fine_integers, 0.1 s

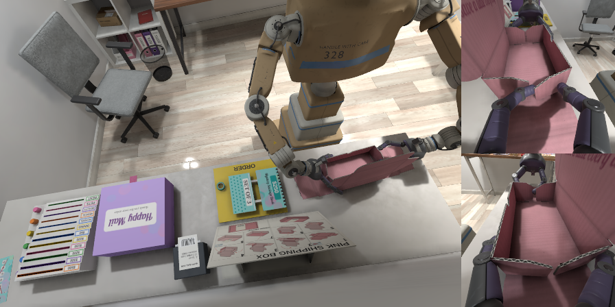R 478 -107 829, 4 88 -47, 100 -4 1, 126, tips 0 -70 147, 0 97 133. L 460 94 834, -2 -88 -47, -100 2 1, 34, tips 0 41 147, 0 -10 144. Base. Camera 789 -487 1767, -45 -5 -89, 13 98 -12
47841,-10656,82901,-15903,-15385,-9642,12610,0,-7017,14733,0,9683,13264,45973,9389,83384,15494,-15671,9125,3393,0,4063,14675,0,-989,14388,0,0,0

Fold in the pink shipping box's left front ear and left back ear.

46869,-9475,82700,-15446,-15720,-9311,11779,0,-6899,14781,0,6499,14951,46696,11796,83397,15745,-15456,9481,6363,0,4345,14574,0,-4163,14701,2,13,1
